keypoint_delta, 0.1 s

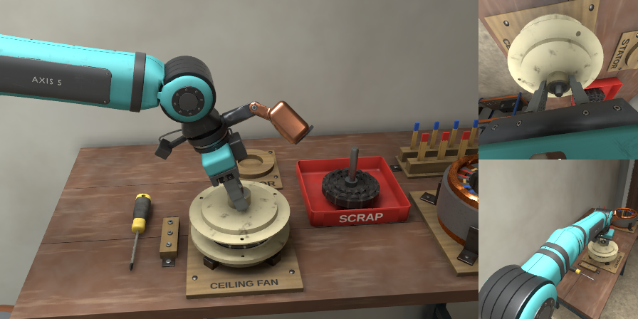R -14 516 698, 33 94 5, -14 0 99, 41. Camera 639, -1 53 84, 100 3 0

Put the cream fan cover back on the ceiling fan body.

R500522500494500539505500460
